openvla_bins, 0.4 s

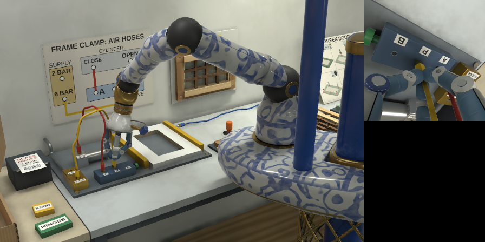R -220 113 1563, -21 95 24, -82 -3 -57, 3, tips 0 -9 145, 7 1 146, -11 4 147. Base. Camera 1587, -2 -92 -38

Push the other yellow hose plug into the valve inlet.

128 135 131 128 128 128 0 128 129 128 127 128 127 129 128 127 128 128 128
